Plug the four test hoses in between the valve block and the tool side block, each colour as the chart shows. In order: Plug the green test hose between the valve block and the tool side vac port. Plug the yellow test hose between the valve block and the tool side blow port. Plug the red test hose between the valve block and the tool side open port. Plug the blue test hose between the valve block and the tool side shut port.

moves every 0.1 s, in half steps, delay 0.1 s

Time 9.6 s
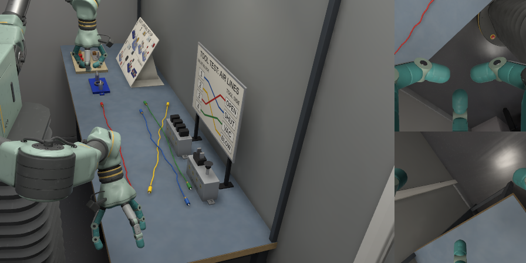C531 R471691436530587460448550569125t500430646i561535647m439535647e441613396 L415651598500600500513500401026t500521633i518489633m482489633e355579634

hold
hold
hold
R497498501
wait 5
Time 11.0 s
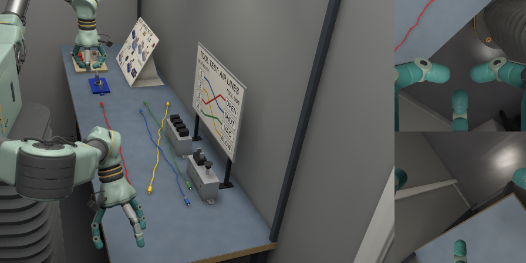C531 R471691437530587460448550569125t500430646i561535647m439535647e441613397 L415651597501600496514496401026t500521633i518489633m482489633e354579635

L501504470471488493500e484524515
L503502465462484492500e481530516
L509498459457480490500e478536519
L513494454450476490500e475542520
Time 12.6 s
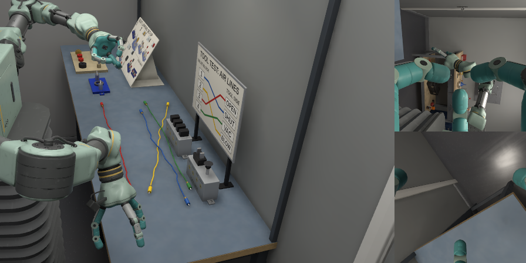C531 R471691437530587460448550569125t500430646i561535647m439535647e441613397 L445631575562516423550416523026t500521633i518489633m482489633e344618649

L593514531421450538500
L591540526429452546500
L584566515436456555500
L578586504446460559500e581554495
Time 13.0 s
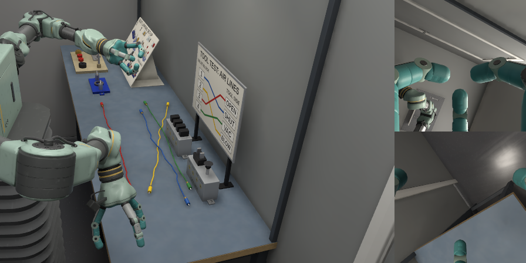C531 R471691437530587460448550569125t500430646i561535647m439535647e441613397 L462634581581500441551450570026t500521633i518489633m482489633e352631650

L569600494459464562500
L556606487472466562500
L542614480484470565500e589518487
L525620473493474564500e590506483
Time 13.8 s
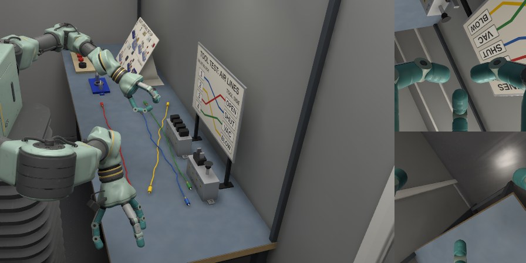C531 R471691437530587460448550569125t500430646i561535647m439535647e441613397 L477671578582547468535503594026t500521633i518489633m482489633e379640647

L458586497533488555500e580468470
L452572508538490553500e575460471
L450558519542492548500e569456471
Re502502501 L447544531545494545500e563454470
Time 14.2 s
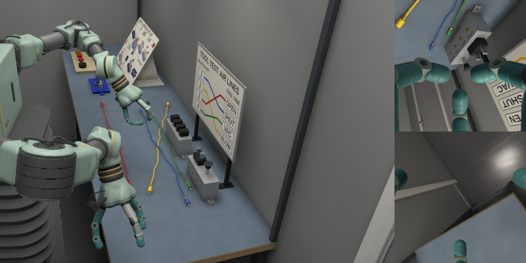C531 R471691437530587460448550569125t500430646i561535647m439535647e441613397 L469690578560579487527495596026t500521633i518489633m482489633e392635643

L449528538545496539500e554452469
L451516545545496534500e547450471
L454506549544496532500e544450470
L458496548543496527500e542452469
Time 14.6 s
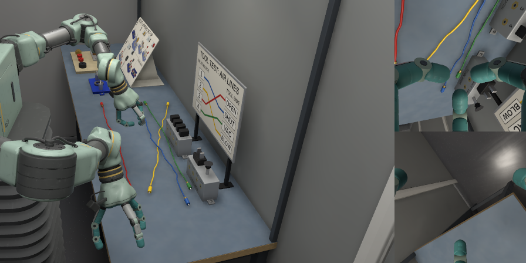C531 R471691437530587460448550569125t500430646i561535647m439535647e441613397 L461696584542590508527479594026t500521633i518489633m482489633e401627638

L464490549540496524500e533456474
L470484544535498520500e530460473
L474480541532498518500
L478480535527498514500
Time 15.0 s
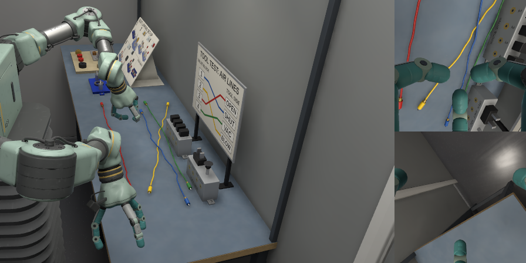C531 R471691437530587460448550569125t500430646i561535647m439535647e441613397 L454695593528591530530462587026t500521633i518489633m482489633e406619634

L482482530524498511500
L485484522518500509500
L490488515512500507500
L492492510
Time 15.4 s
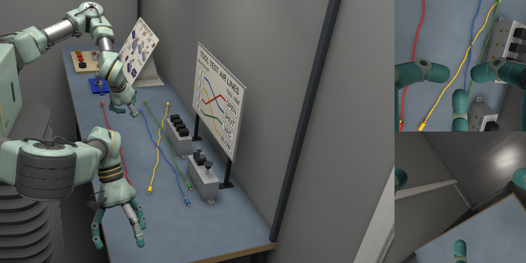C531 R471691437530587460448550569125t500430646i561535647m439535647e441613397 L451692599520587544533451581026t500521633i518489633m482489633e409614631

hold
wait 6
L497498501
hold
hold
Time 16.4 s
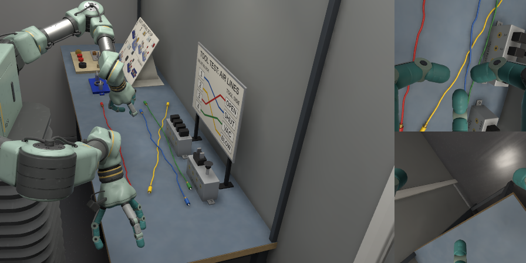C531 R471691437530587460448550569125t500430646i561535647m439535647e441613397 L450691600519587546533450580026t500521633i518489633m482489633e409613631

hold
hold
B502505503
B505515508
B509527514
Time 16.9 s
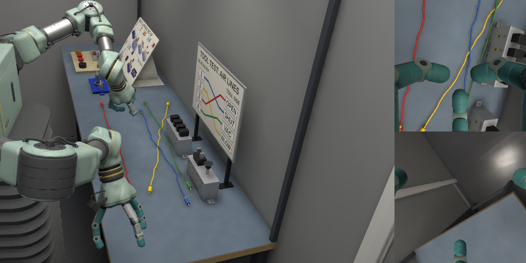C531 R472691438531587461447550569125t500430646i561535647m439535647e441613398 L450691601519587546533450580026t500521633i518489633m482489633e409613632

B512538520
B515548526
B517556529
B518560531
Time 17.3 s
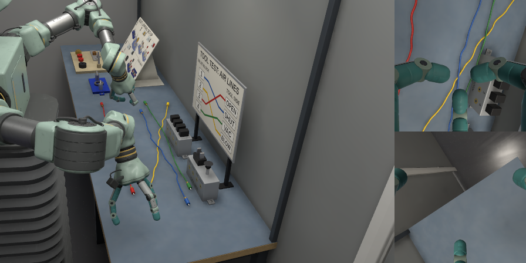C531 R478691459533587462444550566125t500430646i561535647m439535647e450612419 L447691622516587547529450582026t500521633i518489633m482489633e403613651

B518560532
B517558532
B516554529
B514547525
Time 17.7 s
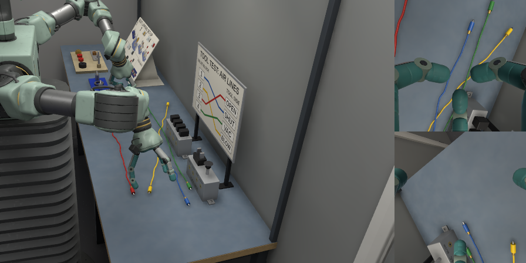C531 R486691503536587465437550559125t500430646i561535647m439535647e461613454 L438691661511587548520451585026t500521633i518489633m482489633e394613681

B512537520
B508526514
B504513507
L499492487503500499500
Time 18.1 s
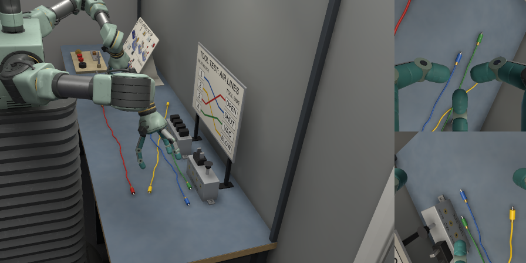C531 R488691526538586467434550556125t500430646i561535647m439535647e466613477 L432692681509587548515451586026t500521633i518489633m482489633e386612700

hold
hold
hold
R498496511
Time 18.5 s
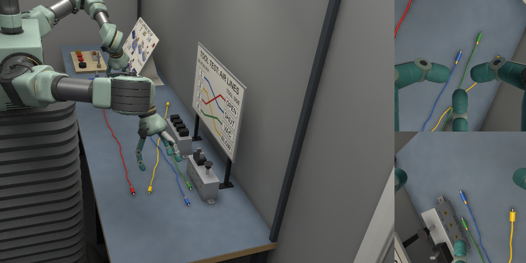C531 R488691523538587468434550556125t500430646i561535647m439535647e467613478 L432690679509586550515450585026t500521633i518489633m482489633e386612701

hold
hold
L498496496
hold
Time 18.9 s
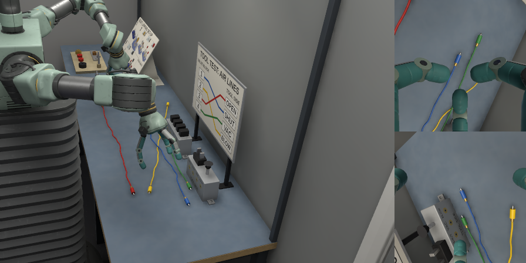C531 R488691525538587467434550556125t500430646i561535647m439535647e467613479 L432691681509587549515450585026t500521633i518489633m482489633e385613701

hold
hold
hold
R497498501 L497500501
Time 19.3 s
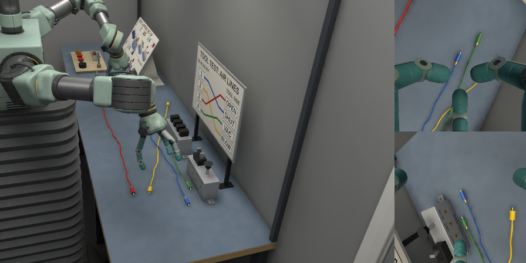C531 R488691524538587468434550556125t500430646i561535647m439535647e467613479 L432691680509587549515450585026t500521633i518489633m482489633e386613701

R497508501e501514503 L497510501e503514499
R497526498e501530503 L497526498e503530499
R497546498e502550504 L497544498e503550499
R498554499e502558504 L498552499e503558499
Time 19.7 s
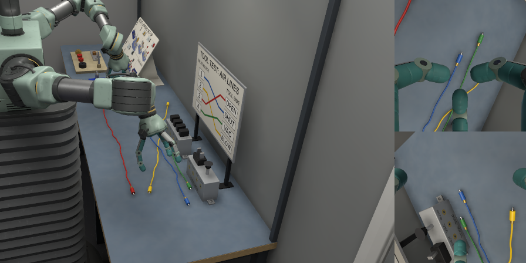C531 R488694525538587468434550556125t500430646i561535647m439535647e467614479 L432694680509587549515450585026t500521633i518489633m482489633e386614701

R500552500e501558503 L500552500e503556499
R497540501e499548502 L500540500e501548498
R497522501 L498522499
hold
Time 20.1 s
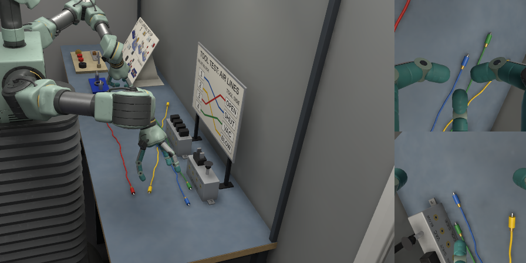C531 R488703525538587468434550556125t500430646i561535647m439535647e467624479 L432703680509587549515450585026t500521633i518489633m482489633e386624701

hold
hold
hold
hold
R498498511503506502500 L504500505502496501500
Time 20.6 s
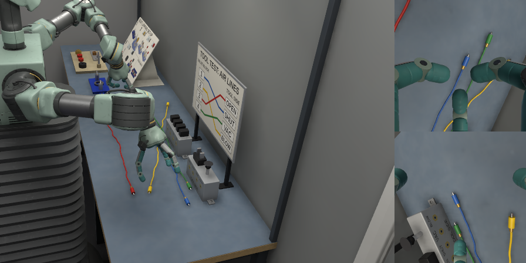C531 R488704525538587468434550556125t500430646i561535647m439535647e467625479 L432703680509587549515450585026t500521633i518489633m482489633e386625701

R496498524507514504500 L511500512503490499500
R495500544510524507500 L523502523504484501500
R492504564514532512500 L533506534507478500500
R489510586517540514500 L544512543509472501500
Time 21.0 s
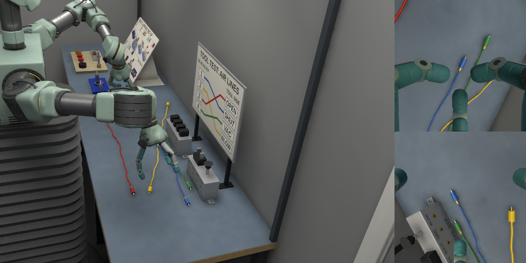C531 R488704528534588468437547562125t500430646i561535647m439535647e468624482 L434704682506586551511449585026t500521633i518489633m482489633e387625700

R485514603521546516500 L553520551509468501500
R486520613521548516500 L556528553509466501500
R486528613522550517500 L558536554509466501500
R485538610522550517500 L558544554510466499500
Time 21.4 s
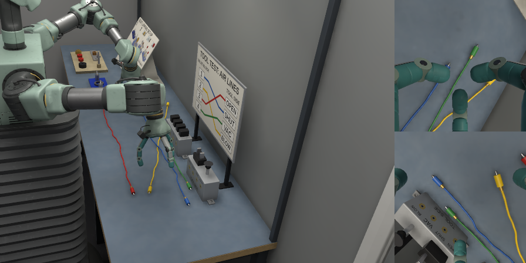C531 R486706542520593470450536579125t500430646i561535647m439535647e473623497 L441706689497584555499445584026t500521633i518489633m482489633e395627696

R488544602522550517500 L556554553510466499500
R492554593522550517500 L555566551512466500500
R497562582522550517500 L553576547512466500500
R501564560521544516500 L547578538510470499500
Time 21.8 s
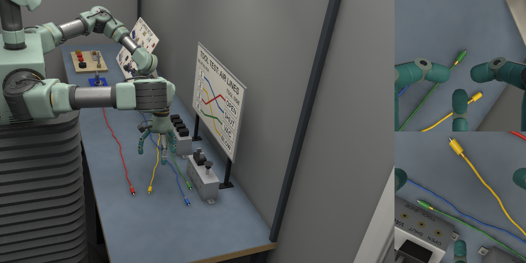C531 R483714564500598480476519595125t500430646i561535647m439535647e476629510 L452717700483580558480440577026t500521633i518489633m482489633e405635691

R505560539518538512500 L538572530508476498500
R506548520512524508500 L527558520506484499500
R504536508 L517544511
R502520504 L508526505
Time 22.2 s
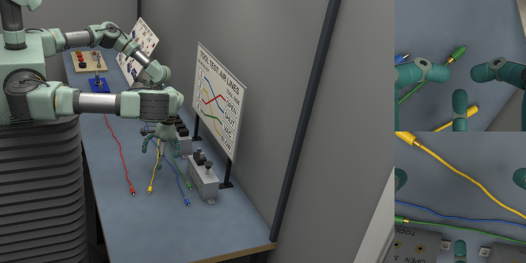C531 R484725573488599491499509600125t500430646i561535647m439535647e477639514 L460730707473577558468436570026t500521633i518489633m482489633e415648682

hold
R497500501501500498500
hold
L497496498
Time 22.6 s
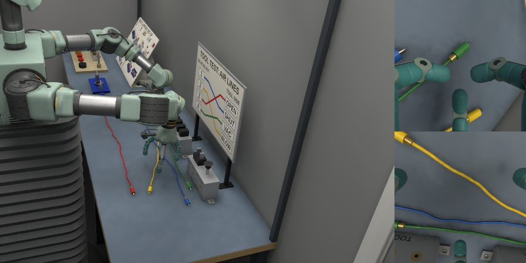C531 R484728574488599492500508600125t500430646i561535647m439535647e477642514 L461733708472577558468436569026t500521633i518489633m482489633e416652681

hold
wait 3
L497498501
L494502501
L492506504
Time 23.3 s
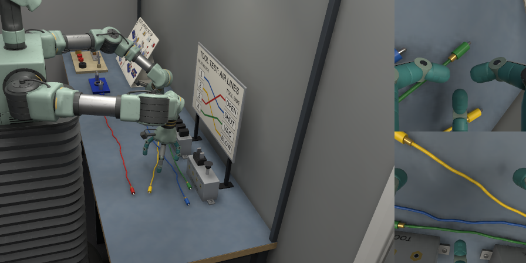C531 R484728574488599493500507600125t500430646i561535647m439535647e477642514 L461733708473577558468436569026t500521633i518489633m482489633e416651681

L491508506500502500500
L491508506
L491506506
L492506504
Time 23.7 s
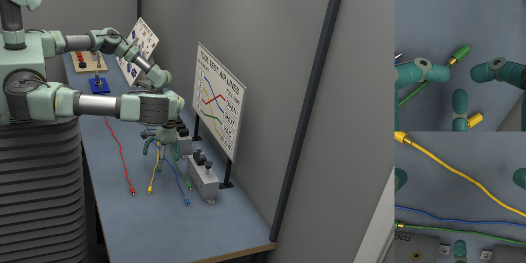C531 R484728574488599493500507600125t500430646i561535647m439535647e477642514 L460735709473577558468436570026t500521633i518489633m482489633e415653681

L492506504
L491508506
L491508506501502498500
L491506506
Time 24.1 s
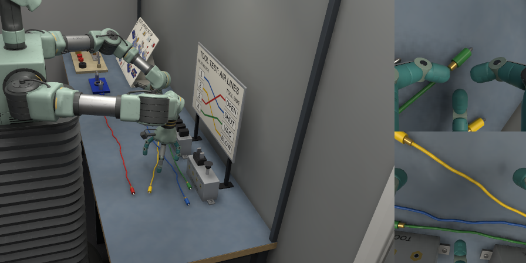C531 R484728574488599493500507600125t500430646i561535647m439535647e477642514 L459737710473577558468436570026t500521633i518489633m482489633e415654682

L491506506
L491506506
L491508506
L492508504
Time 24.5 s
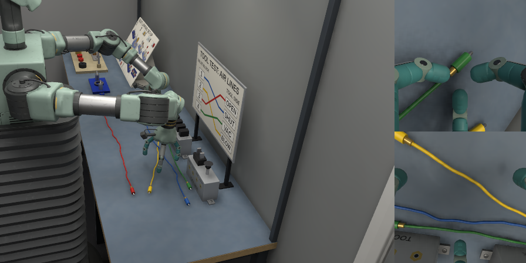C531 R484728574488599493500507600125t500430646i561535647m439535647e477642514 L458739712474577559469436570026t500521633i518489633m482489633e414655683

L492508504500502500500
L491506506
L493506507
L493506507
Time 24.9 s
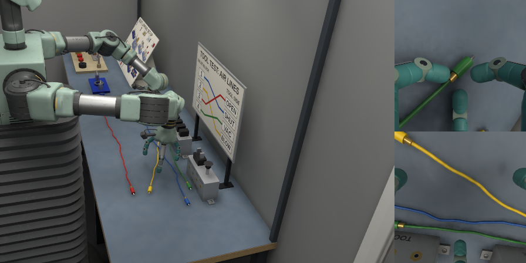C531 R484728574488599493500507600125t500430646i561535647m439535647e477642514 L457741713474577559469436570026t500521633i518489633m482489633e413656684

L493506503
L494506501
L497506498
L497508498
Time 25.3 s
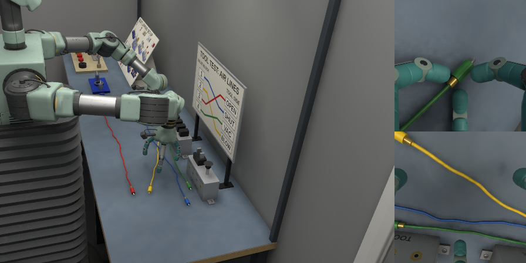C531 R484728574488599493500507600125t500430646i561535647m439535647e477642514 L456742714474577559469436570026t500521633i518490633m482490633e412657684

L497496498
hold
hold
hold
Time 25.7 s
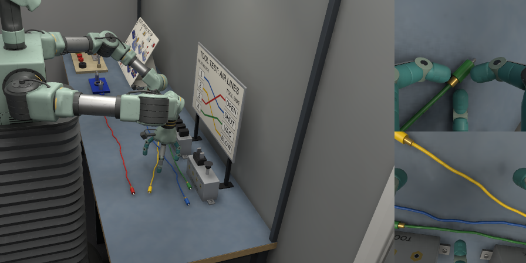C531 R484728574488599493500507600125t500430646i561535647m439535647e477642514 L456742714474577559469436570026t500521633i518490632m482490633e412657684

hold
Li501499500
R506500499
R519504503
R532514509
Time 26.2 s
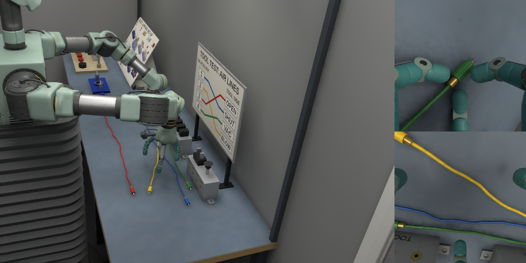C531 R484728574488599493500507600125t500430646i561535647m439535647e477642514 L456742714474577559469436570026t500521633i518490632m482489633e412657684

R538526511
R532536509
R521540504 Li500499501
R509534501
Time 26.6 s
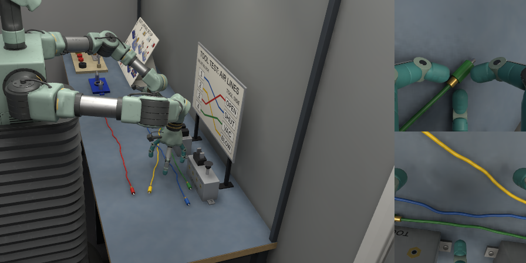C531 R490732575488599493500507600125t500430646i561535647m439535647e477646518 L456742714474577559469436570026t500521633i519489632m482489633e412657684

R500528500
R492518497
R483508493
R472500489
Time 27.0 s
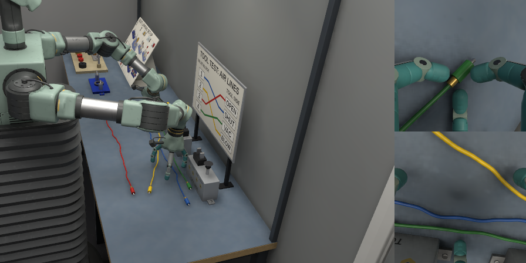C531 R491738576488599493500507600125t500430646i561535647m439535647e477650519 L456742714474577559469436570026t500521633i519489633m482489633e412657684

R462498482
R455496470
R459496454 Li499499500
R473496439t500511500i493496500m507496500
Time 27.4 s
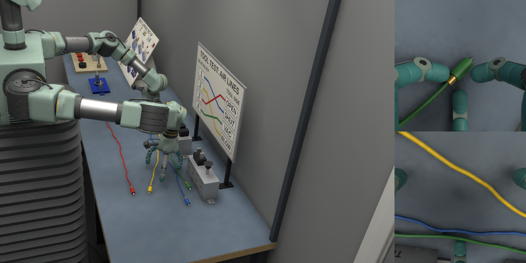C531 R486738573488599493500507600125t500430646i561535647m439535647e477650515 L456742714474577559469436570026t500521633i519489633m482489633e412657684

R492498428t500515500i490495500m510494500
R507498423t500513500i490495500m510494500
R517498423t500506500i490495500m510494500 Li500500499
R520498429i490494500m510493500
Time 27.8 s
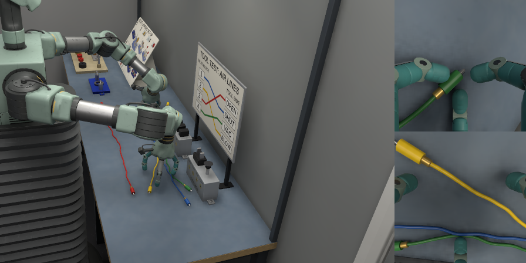C531 R484738562488599493500507600105t500442646i553531647m446532647e476648504 L456742714474577559469436570026t500521633i518489633m482489633e412657684

R517498442t500502500i490494500m510493500
R513492458t500504500i490494499m509492500
R508480477t500507500i490494495m510493497
R510468488498500499500t500508500i490494491m510493494 L497496501
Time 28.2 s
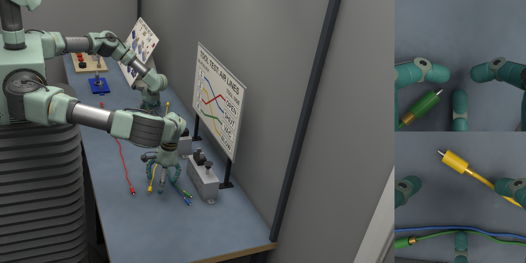C531 R487738552488599493500507600086t500445647i542524647m457526647e474648495 L456742714474577559469436570026t500521633i518489632m482489633e412657684

R515462488494498498500t500508500i489493487m510494490 Li500500501
R519464486488494497500t500512493i490494490m511493488
R519472482480492494500t500512490i491494494m510494491
R522478481474490492500t500511488i491495498m509494495
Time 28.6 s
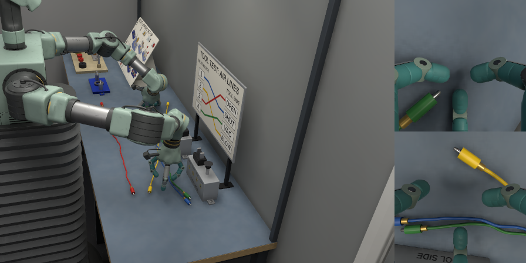C531 R490733549489599490499510599058t500456645i528516635m470517637e474645494 L456742714474577559469436570026t500521633i518489633m482489633e412657684

R520484480472488491500t500511492i495497500m508495499
R523488479472488491500t500508495i495498500m504497500
R523492477472488491500t500507498i497498500m504498500
R523494477472488491500t500505499
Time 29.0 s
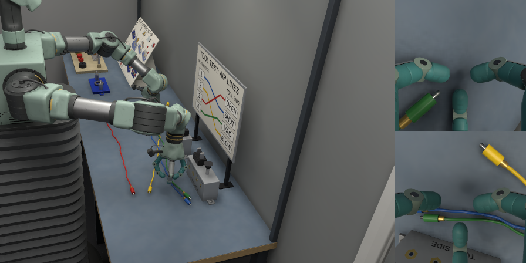C531 R494730545495597474493525597035t500471633i520512633m480511633e476641501 L456742714474577559469436570026t500521633i518489633m482489633e412657684

R523498477472488491500t500505500i499499500
R521502478472488491500t500504500
R520506480472488491500t500503499i498499499m501499499
R517508482474490492500t500504498i495497497m504498497
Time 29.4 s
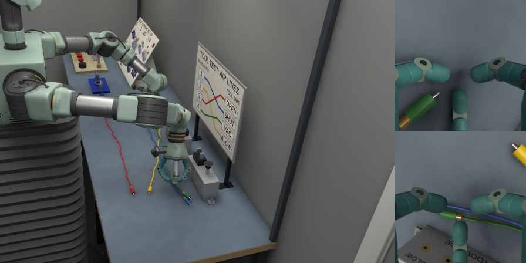C531 R499730541502591459488541590028t500477633i518510633m482511632e477640508 L456742714474577559469436570026t500521633i518489633m482489633e412657684

R513512484474488492500t500501500i498499499m502499500e504524548
R510514488474490492500t500501501i501501501m499501501e501536542
R505514492476490494500e500538536
R502512497482492495500m498501501e500540529
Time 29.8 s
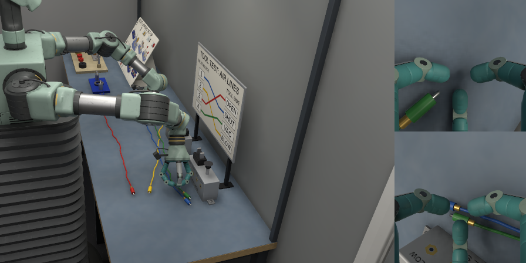C531 R502732538509583445484556582023t500479632i516509632m484509632e477642515 L456742714474577559469436570026t500521633i518489633m482489633e412657684

R499506497486494496500e498528521
R498506499
R498500499495498497500
hold
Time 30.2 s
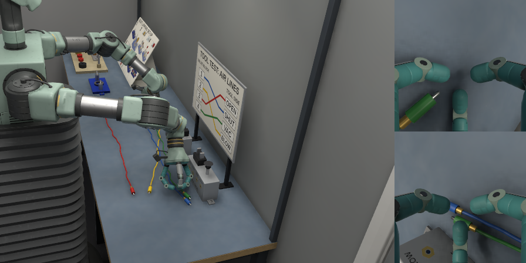C531 R503733537514577438483564575026t500479633i518510633m482510632e477647518 L456742714474577559469436570026t500521633i518490633m482489633e412657684

hold
hold
R505498492500492500500t500501500 L499486494500502500500
R514500483502484501500t500503498i497498498m503498498 L500474488
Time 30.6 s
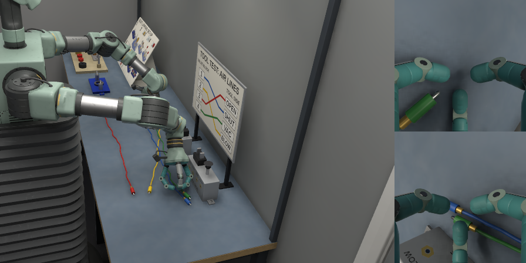C531 R503734537514576437483565575026t500479633i518510633m482510633e477648519 L456742714474577559469436570026t500521633i518490633m482489633e412657684

R522504474502476501500t500502500i499499500m502499500 L505462474500504500500
R526506472500470500500t500502499i497498498m503498498 L510458459
R527508470500466500500t500504498i494497497m505497497 L515462445500504500500
R526510472500464500500t500499501i500500501m500500501 L517470437500504500500
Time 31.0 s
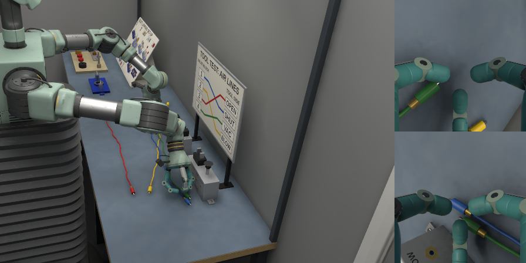C531 R507735534523577440472564571020t500482632i516509632m484509631e477649514 L458736710476577559471436571026t500521633i518490633m482489633e412653684

R525514473500466500500 L518480433500504500500
R521516475501468498500 L518486436500504500500
R518518480501478498500 L515496445500504500500
R512520482 L510500459500504500500
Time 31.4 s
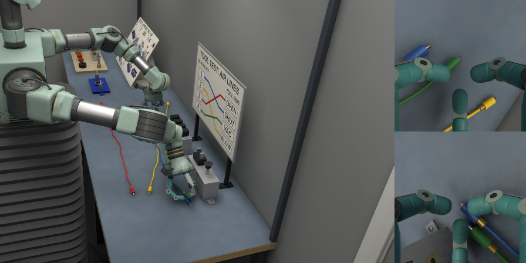C531 R512738529534577446458564565021t500481633i516509633m484509633e476651506 L461733699477577560472436572026t500521633i518490633m482489633e416650681

R507518490 L505502474
R503514495
R499508497
hold
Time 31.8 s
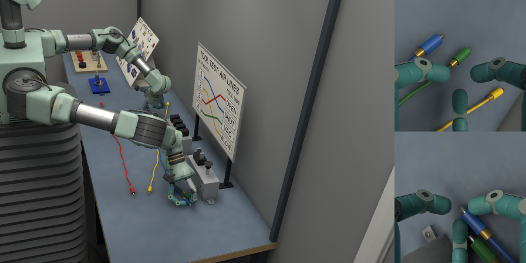C531 R514741528536577447457564563021t500481633i516509633m484509633e476654504 L463734694478577560473436572026t500521633i518490633m482489633e419650678

hold
Rt500505500i496498500m504498500
R497498501i495497500
Rt500505500m505498500
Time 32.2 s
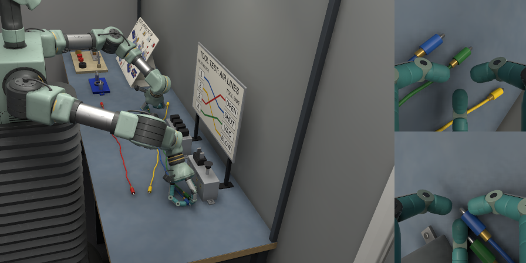C531 R514742528536577447457564563018t500483633i514508633m485508633e475655504 L463734694478577560473436572026t500521633i518490633m482489633e419650678

Rt500501499i498499499m501499499
Rt500502498i496498497m504498497
Rt500504496i493497494m507496494
Rt500505496i491496493m509495493
